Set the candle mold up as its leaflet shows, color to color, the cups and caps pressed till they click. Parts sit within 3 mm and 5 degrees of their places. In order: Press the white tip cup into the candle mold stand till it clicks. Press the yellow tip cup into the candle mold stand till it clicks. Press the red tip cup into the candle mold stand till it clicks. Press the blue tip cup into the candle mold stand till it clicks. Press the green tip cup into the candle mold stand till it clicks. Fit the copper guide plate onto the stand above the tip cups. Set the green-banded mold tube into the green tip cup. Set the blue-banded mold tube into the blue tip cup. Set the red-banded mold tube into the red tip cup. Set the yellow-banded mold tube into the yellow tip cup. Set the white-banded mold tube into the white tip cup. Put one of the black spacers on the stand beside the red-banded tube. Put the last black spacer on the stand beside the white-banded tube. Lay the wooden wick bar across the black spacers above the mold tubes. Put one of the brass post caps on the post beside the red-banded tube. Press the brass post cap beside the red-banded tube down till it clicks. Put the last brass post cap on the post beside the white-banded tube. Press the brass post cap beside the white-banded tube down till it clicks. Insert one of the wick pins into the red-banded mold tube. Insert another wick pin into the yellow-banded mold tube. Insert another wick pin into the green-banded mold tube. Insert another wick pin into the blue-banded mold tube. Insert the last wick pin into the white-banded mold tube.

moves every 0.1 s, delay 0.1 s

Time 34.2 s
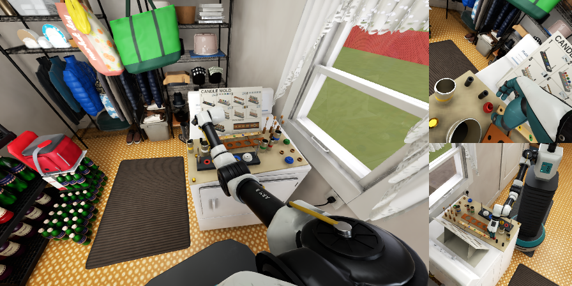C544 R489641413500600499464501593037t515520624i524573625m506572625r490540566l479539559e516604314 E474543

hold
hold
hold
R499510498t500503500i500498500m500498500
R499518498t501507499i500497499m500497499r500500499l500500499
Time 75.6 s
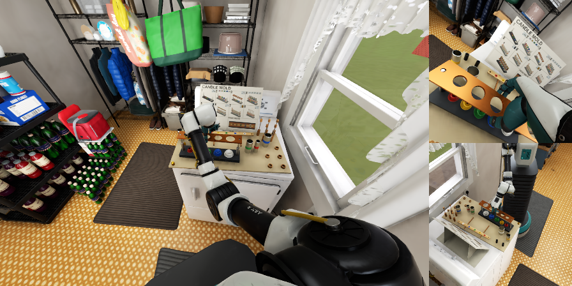C544 R491623390499600499513501599051t515513625i524579625m506579625r489543556l478542551e507615299 E474543

R499517498
R499520498
R499520499
R500517499
R500512498
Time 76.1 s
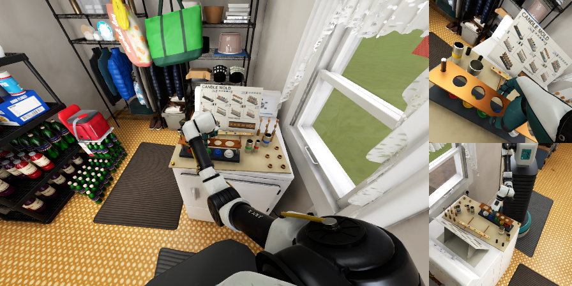C544 R490633390499600499513502599051t515513625i524579625m506579625r489543556l478542551e509618296 E474543

R499506498
hold
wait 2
R500500499t502527495i498486498m500487497
Rt500501500i500499500m500499500
R500499499t500498500i500502500m500502500
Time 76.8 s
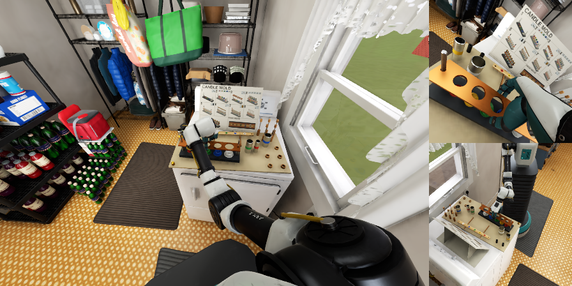C544 R490636390499600499513501599052t515512625i524579625m506579625r489543556l478542551e509619296 E474543

Rt500497500i500504500m500504500
Rt500490499i500510500m500510500r500499502l500499501
Rt500489499i500512500m500512500r500498504l500500503
Rt500494499i500505500m500506500r500499503l500499503
Rt500501500m501500500r500499506l501498506
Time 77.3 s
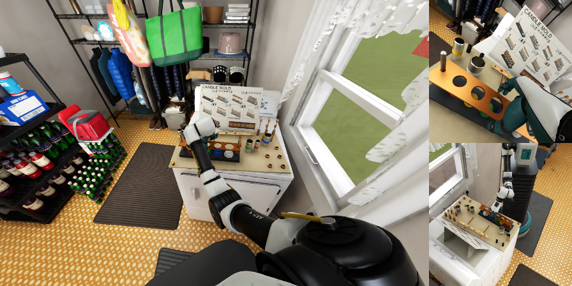C543 R491635390499600499513501599075t515501624i524591626m506591625r490541559l478541553e509619296 E474543

hold
R499500498t500503501m500498500r500499505l500500503
R499499498500500499500t500502500l500500502
hold
R500492499r500500501
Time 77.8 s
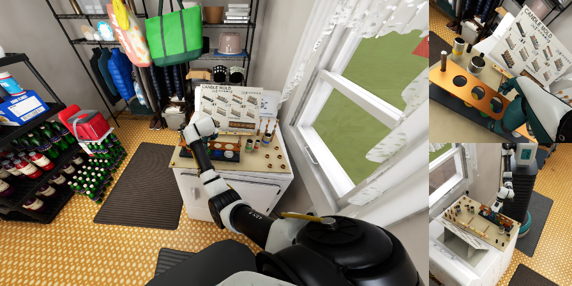C543 R490635390500600499513501599069t515504624i524589626m506589625r490540565l478539559e509619296 E474543

R501480499l501500501
R501477499
R500487498
hold
R499500499
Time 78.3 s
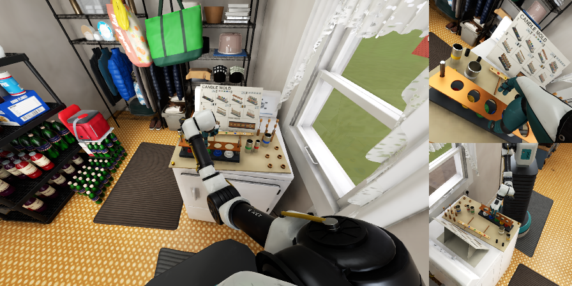C543 R491628390500600499513501599069t515505624i524589626m506589625r490540566l479539560e508617298 E474543

hold
R501497499t500507500i500495500m500494500
R512482500500503501500t500511500i500489500m500489500
R525468502500506501500t500502500i500499500m500497500
R539469504500509500500t501513499i500495500m500494499r500500499l500500499
R549481504500511500500t500503500i500496500m500497500r501500500l500499500
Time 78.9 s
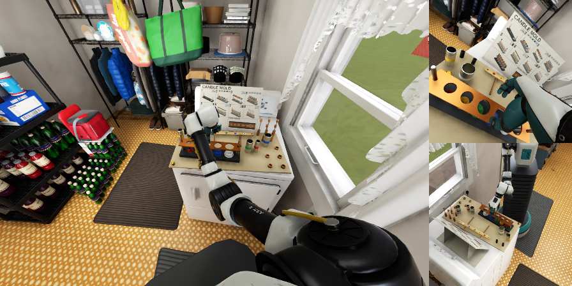C543 R498620391499600499518501598056t515511624i524583626m506582626r490540566l479539560e513614304 E474543

R555493505500512500500t501516498i499491499m500491498r500500499l500500499
R556499505500512499500t500498500i500497499m500499500r500500501l500500501
R556502505500512499500
R554503505501512499500i501502500
R554507505501513499500l501500500
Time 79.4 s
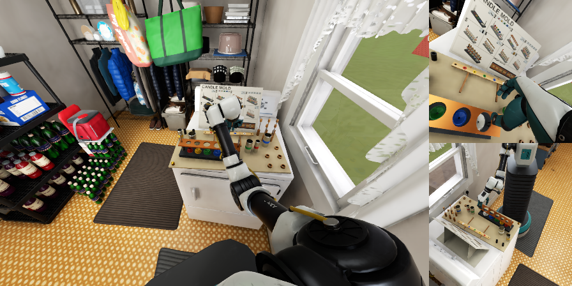C543 R523617394499600499536501593043t515518624i523577625m506577625r490540566l478539560e529615308 E474543

R552511505500512499500
R546520504500510500500
R534526503500508500500
R519526501
R507520499501502499500
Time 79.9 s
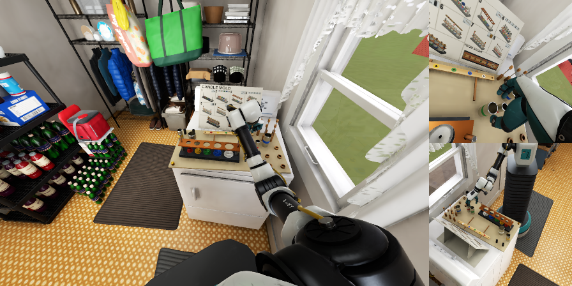C543 R547624397499600499554501584047t515516624i524578625m506578625r490540567l479539560e549615307 E474543

R500512498
hold
R499500499500500500500
hold
hold
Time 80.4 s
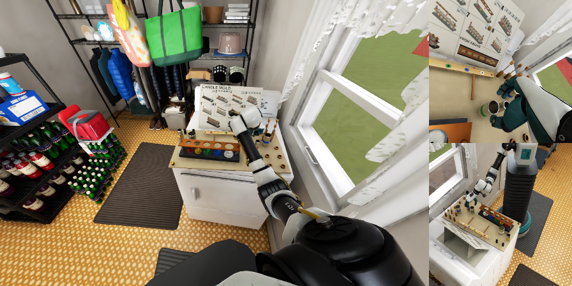C543 R549630397500600500555500583047t515516624i524578625m506578625r490540567l479539560e551617305 E474543

hold
R499510498
R499520498
R499523497
R500517498
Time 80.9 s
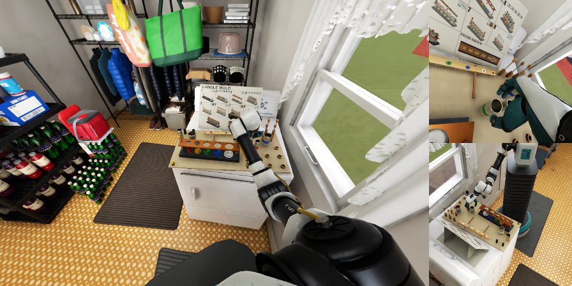C543 R549635397500600500555501583047t515516624i524578625m506578625r490540567l479539560e551618304 E474543

R500510498
hold
hold
hold
Rt500512500i500488500m500489500
hold
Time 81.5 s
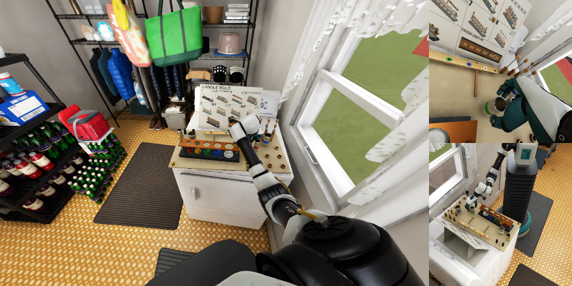C543 R549638397500600500555500583047t515516624i524578625m506578625r490540567l479539560e551620302 E474543

Rt500504500i500496500m500496500
Rt500505499i499500499m500500499r500500499l500500499
Rt501513497i499496499m500496498r500500497l500500497
Rt502520495i498491498m500492497
R499493499m500491497r500500497
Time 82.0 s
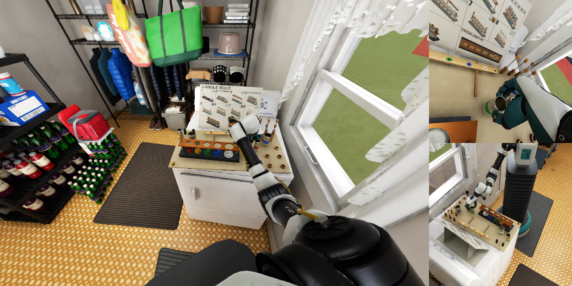C543 R549638397500600500555500583030t515525624i524571625m506571625r490540565l479539558e551620302 E474543

R499480499t502518495i499489497m500489497r500500497l501501497
R496465498
R491455497t501518495m500490497r500500497
R482452496500502500500i498490498r500500497l500500498
R471455495500503500500
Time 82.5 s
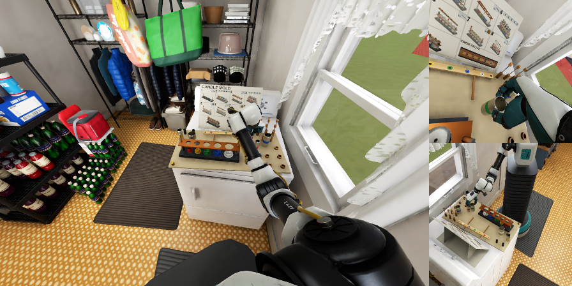C543 R547624397500600500555500583029t515526624i524570625m506569625r490540561l479540554e549616306 E474543

R461464494500503500500r500501497l500500498
R454473493500503499500
R450482493500504500500
R448488492500504500500t502519495i499490498r500501499l500501499
R447491492500504500500
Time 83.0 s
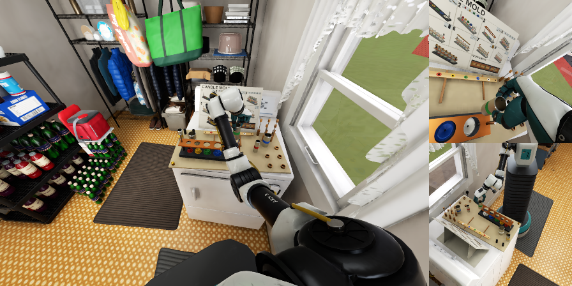C543 R526608394500600500561500579029t515526624i523570625m506569625r490541557l479540552e527610312 E474543

R447491492500505500500
R447493493500505500500r499501499l500501499
R446497493500504500500
R451505493500504500500
R459515494
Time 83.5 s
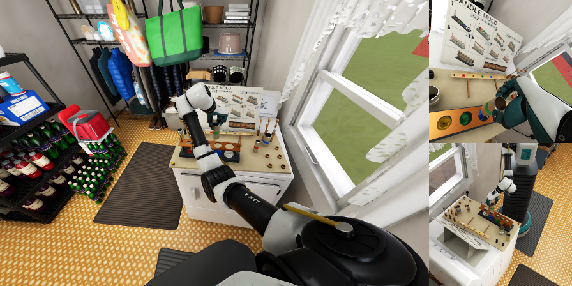C543 R499605391500600500567500575029t515526624i524569625m506569625r490542556l478542551e503603309 E474543

R473522496500502500500
R487522497
R497515498
R500507498
R500502499501500501500
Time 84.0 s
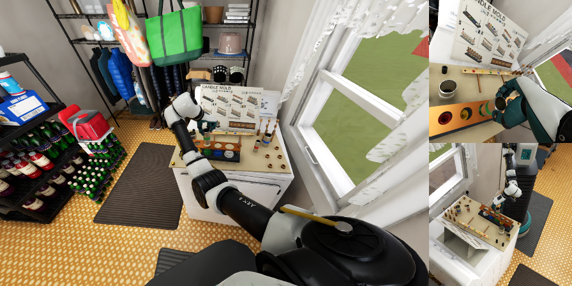C543 R489614390500600500569500573029t515526624i524569625m506569625r490542556l478542551e497603305 E474543

hold
hold
R500506498
R500513498501500501500
R500520498
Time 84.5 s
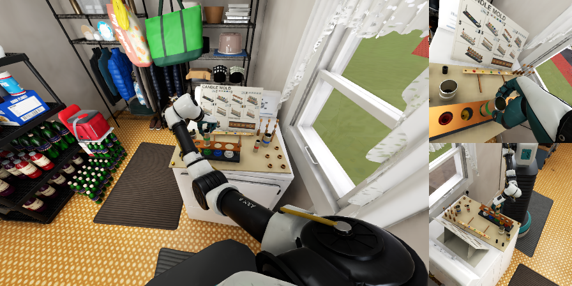C543 R489616390499600500569500573029t515526624i524569625m506569625r490542556l478542551e497604304 E474543

R500523498
R500525498501500500500
R499525499
R499522499
R499517499
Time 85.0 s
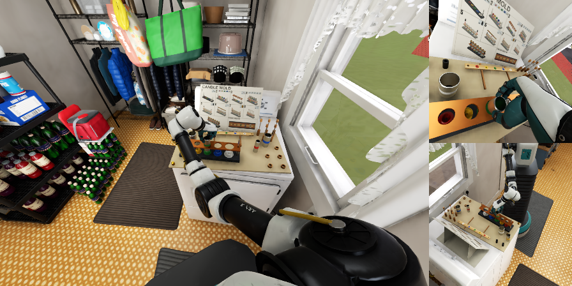C543 R489628390499600502569500573029t515526624i524569625m506569625r490542556l478542551e499610300 E474543

R500509498
hold
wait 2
Rt501510498i499495499m500495499
Rt501500500i500499500m500499500
Rt500498500i500502500m500502500
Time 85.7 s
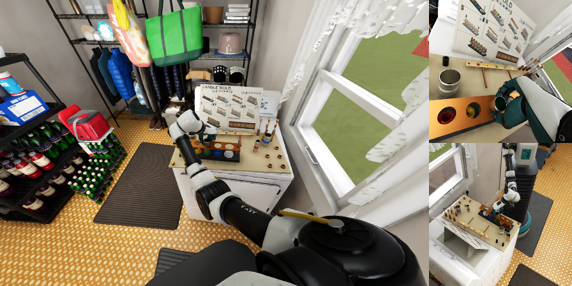C543 R490630390499600502569500573029t515525624i524570625m506570625r490542556l478542551e500611300 E474543

Rt500496500i500504500m500504500
Rt500490500i500511500m500511500r500499502l500499501
R499500499t500489500m500510500r501497503l501497503
Rt500493500i500506500m500506500r500499506l500499504
Rr500499504l501499503
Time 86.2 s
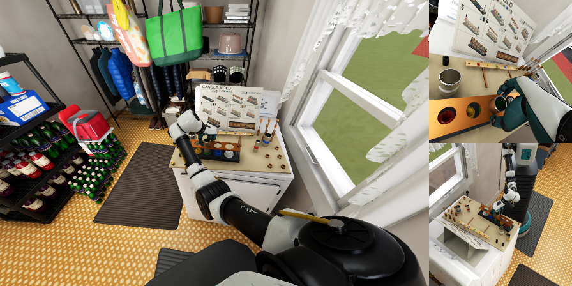C543 R489631390499600502569500573052t515513624i524580625m506581625r490540559l478540553e500610300 E474543

Rr500500503l501499505
Rr500500502
Rr500500502l500500504
R500499499r500500502l500500502
R500492499r500500502
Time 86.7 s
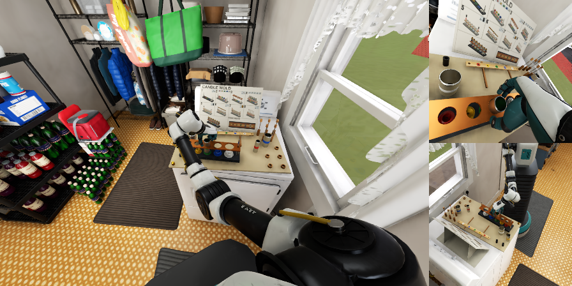C543 R489631390499600502569500573052t515513624i524580625m506580625r490540564l479539559e500610300 E474543

R502479499500501500500r500500502
R513473502500504500500
R534477506500508500500
R550486510499511500500
R557493511499512500500
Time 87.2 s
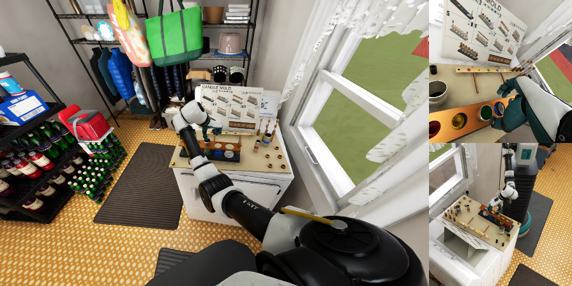C543 R499621392499600502574500567052t515513624i524580625m506580625r490540566l479539559e502608304 E474543

R556497511500512500500
R555498511500513499500
R555498511499513499500
R555498511500513499500
R557499511500513500500
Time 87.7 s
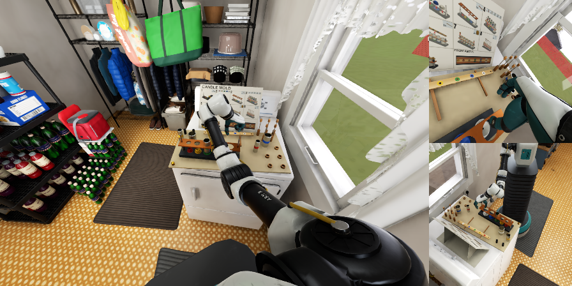C543 R528619398499600501587500549052t515513624i524580625m506580625r490540566l479539559e519607313 E474543

R556499511500512500500
R557499512500513500500
R556499512500513499500
R556500511500513499500
R555503511500512499500
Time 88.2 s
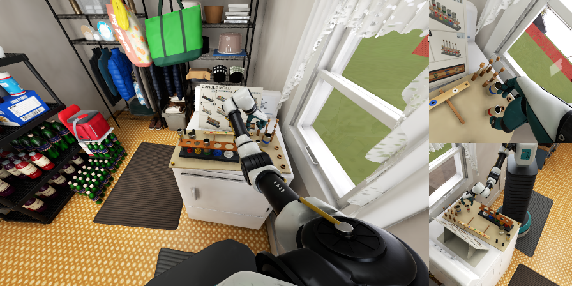C544 R557619405500600500596500527052t515513624i524580625m506580625r490540566l479539559e535600321 E474543

R550510510500511500500
R543520508500510500500
R529525505500507499500
R514524502500503499500
R502516499
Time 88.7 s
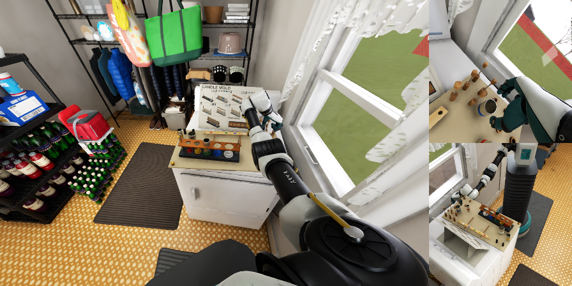C544 R578627410500600499599500511052t515513624i524580625m506580625r490540566l479539559e543589327 E474543

R499508498
hold
hold
hold
R499510498
R499519498501500500500
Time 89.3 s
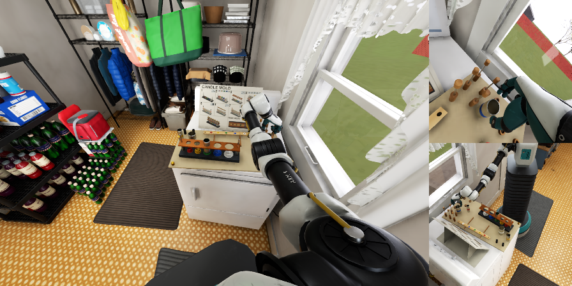C544 R579630410500600500599500511052t515513624i524580625m506580625r490540566l479539559e543589327 E474543

R499522497
R499516497
R499508498
R500503498
hold
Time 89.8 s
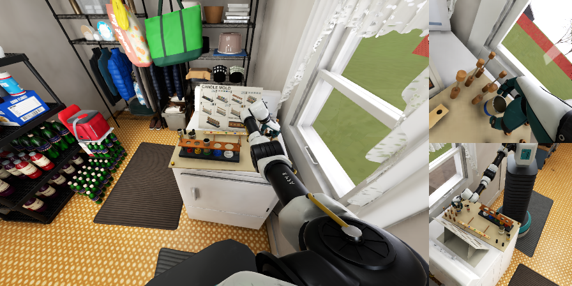C544 R579638410500600500599500511052t515513624i524580625m506580625r490540566l479539559e542590326 E474543

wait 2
Rt500506500i500494500m500494500
Rt500512500i500488500m500488500
Rt500504500i500495500m500495500
Rt500506499i499498499m500498499
Rt501513498i499496499m500496499r500500498l500501498
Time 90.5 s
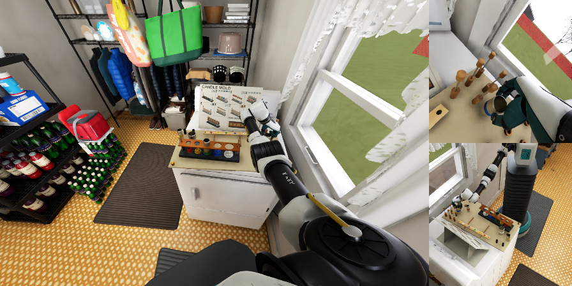C544 R579638410500600500599500511038t515519624i524573626m506573625r490540566l479539559e542590326 E474543

Rt502521495i499491498m500492497r500500497l501500497
R499497498i499490498m500491497l501501497
R499486498t501519495i499488498m500489497r500500497l501501497
R498472498500499500500r500500497
R493458496500496500500l500500498
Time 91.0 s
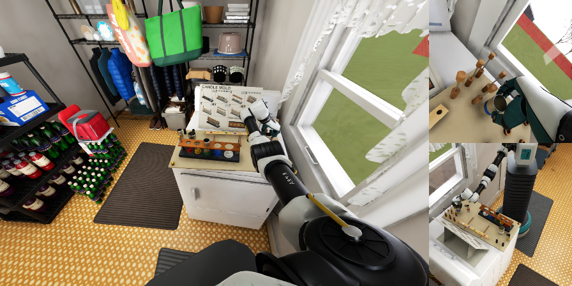C544 R579636410500600500599500511034t515523624i524573625m506572624r490540562l479540556e543590326 E474543

R487452493500493500500t501519495r500500497l500500498
R478456490500488500500
R470465489500484500500r500501497l500501498
R464476488500482500500
R464484488500482500500
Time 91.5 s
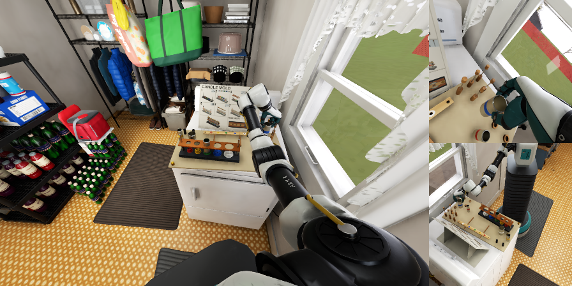C544 R570615407500600501596500527034t515523624i524572625m506572625r490540558l479540553e544595323 E474543

R464491488500481500500r500501499l500501499
R464495488500481500500
R465497488500481500500
R465498488500481500500r499501499l500500499
R464498488500481500500
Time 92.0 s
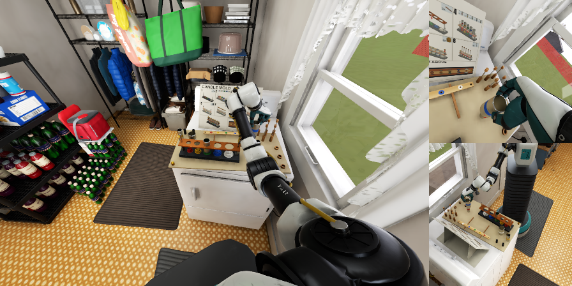C544 R552610402500600501582500557034t515523624i524572625m506572625r490541557l478542552e540604318 E474543

R463498488500481500500
R464497489500481500500
R465497488500481500500
R465498488500481500500
R464498488500481501500
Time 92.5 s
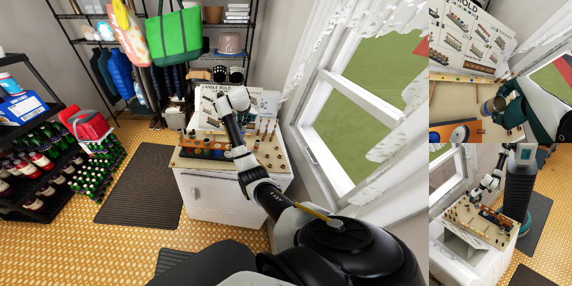C543 R534609397500600501558499581034t515523624i524572625m506572625r490542556l478542551e533610313 E474543

R465498489500482501500
R465498489500481500500
R464500488500481500500
R464501488500481500500
R467504489500483500500
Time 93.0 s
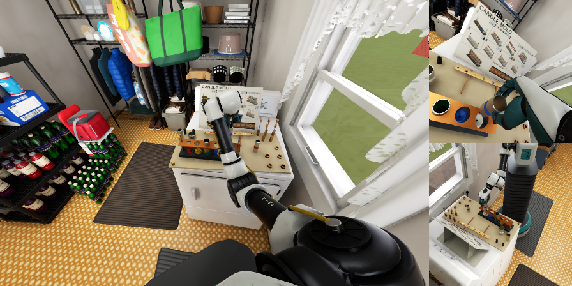C543 R516608391500600501528500596034t515523624i524572625m506572625r490542556l478542551e523613309 E474543

R472507490500485500500
R482512493500490500500
R491514496
R497510498500499501500
hold
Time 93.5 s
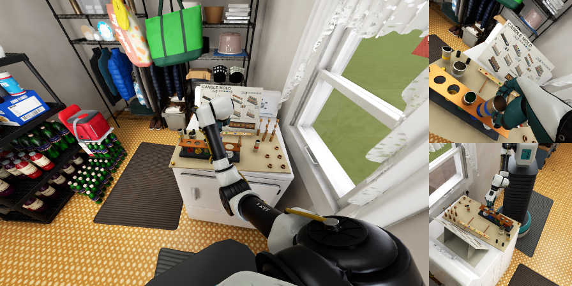C543 R505613388500600500506500600034t515523624i524572625m506572625r490542556l478542551e518616304 E474543

hold
hold
R499505499501500500500
R499510499
R499514499501500501500
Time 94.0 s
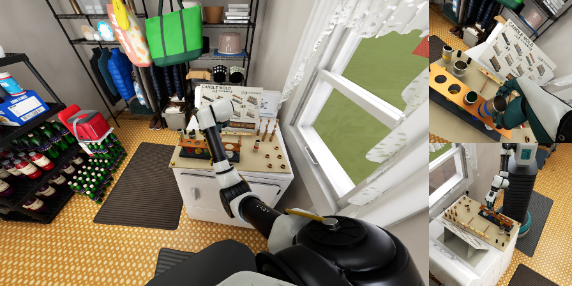C543 R504615388499600501506499600034t515523624i524572625m506572625r490542556l478542551e518617303 E474543

R500515499
R500520499
R500524498t502516496i499490498m499492498r500501500
R499524498t502513497i499492498m499494498
R499519499
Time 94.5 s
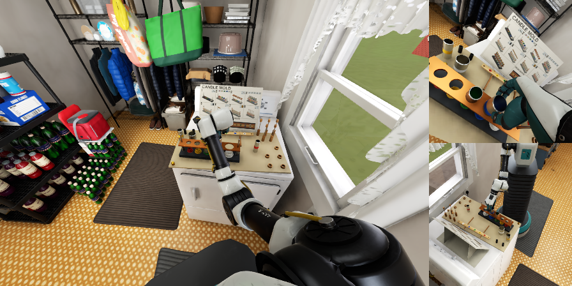C543 R505625388498600501506499600034t515523624i524572625m506572625r490542556l478542551e520621299 E474543

R499515499m500494498
R500512499
R500508498
hold
Rt501515497
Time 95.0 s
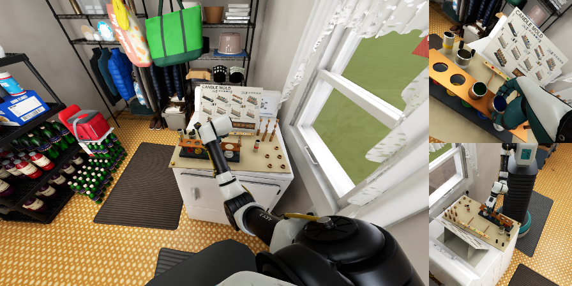C543 R505631388498600502506499600034t516522624i524572625m506571625r490543556l478542551e522623296 E474543

Rt501517496i499490498m500493498
R499501499t501519496i498489498m500492498
Rt500510498i499495499m500496499
Rt501500500i500501500m500500501
Rt500497500i500502500m500502500
Rt500496500i500504500m500504500
Rt500492500i500507500m500507499r500499502l500499501
Rm500507500r500499504l501497503
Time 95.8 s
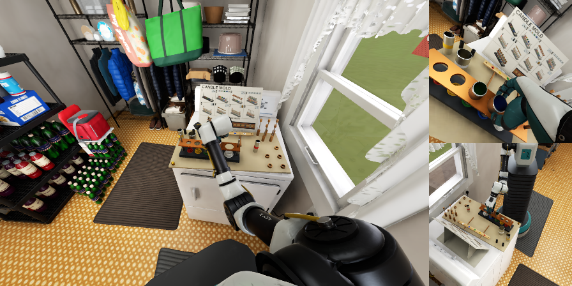C543 R504631388498600501506499600039t515520624i524575625m506574625r490543556l478542551e522623296 E474543

Ri500503500l501498505
Rr500499506
R500499499m501500500
Rr500499504l500501503
R499492499r500499503
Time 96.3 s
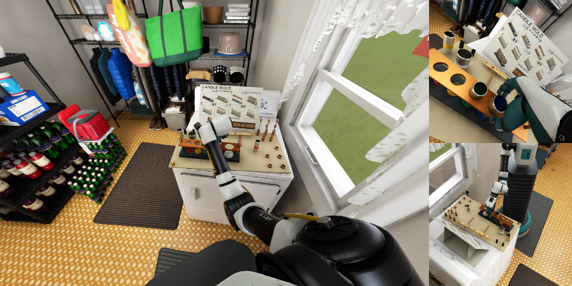C543 R505631388498600501506499600052t515513624i524580625m506581625r490541563l478539556e522623296 E474543

R499481498r500500502l500500502
R507470500500502499500
R521467502500505499500r500500501l500500501
R536472505500509500500l501500501
R546484507499512500500
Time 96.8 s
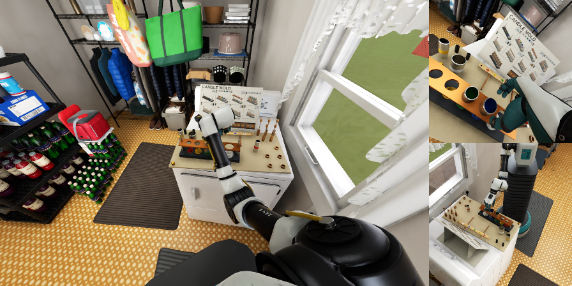C543 R508620389499600502510499600052t515513624i524580625m507580625r490540566l478540558e523620301 E474543

R552493508499514500500l501499501
R553499507500514499500
R552503507500514499500
R552503507500514499500
R551506507500514500500
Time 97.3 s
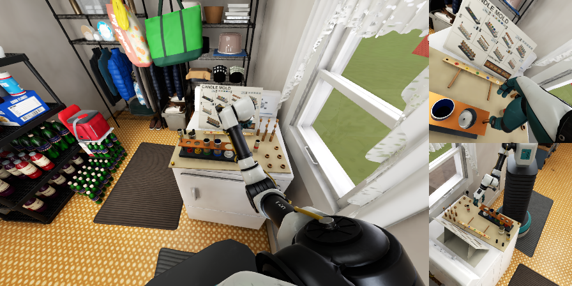C543 R534616393500600501532499595052t515513624i524580625m507580625r490540566l479539560e542617307 E474543

R550510507500514500500
R546516507500512499500
R536524505500510499500
R523526502500507499500
R510523500
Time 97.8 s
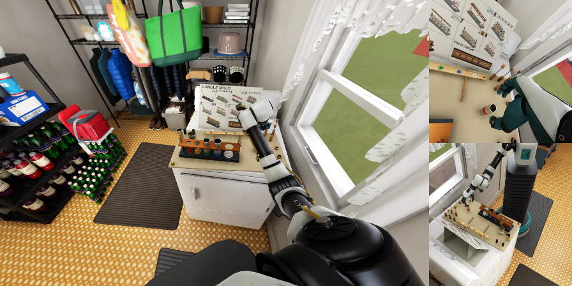C543 R558623397500600500553500585052t515513624i524580625m507580625r490540566l479539560e560613306 E474543

R502515499
R499508499500500500500
hold
R499500499
hold
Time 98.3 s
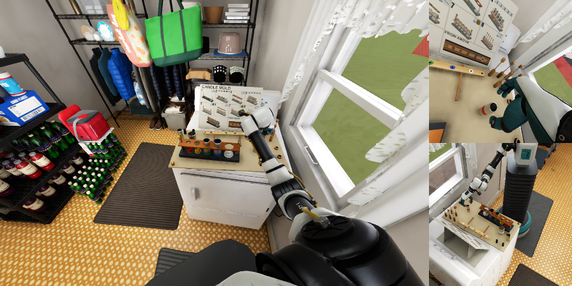C543 R561630398501600500555500583052t515513624i524580625m507580625r490540566l479539560e562615304 E474543

R499501499t500505500i500495500m500496500
R499510498
R500519498i500495500m500496500
R500522497t499504500i500496500m500496500
R500518498t499500500i499500500m500500501
R499510498501500501500t500506500i499497500m500498500r500500499l500500499
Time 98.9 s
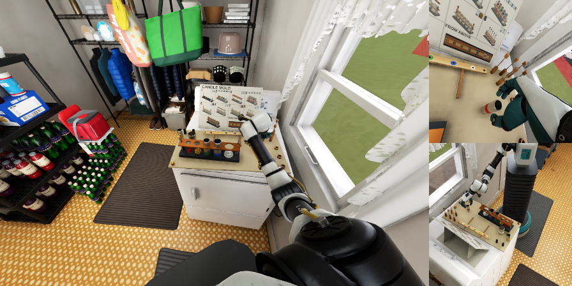C543 R561637397501600500555500583041t515519624i524574625m507575625r490540566l479539560e561617302 E474543

Rt500502500i500499500m500498500l500501500
Rt501507499i500496500m500496499l500500499
Rt500499500i501500500m499500500l500500501
Rm500500501
Rt499509500i500489500m500489500
Rt500511500i500489500m500488500
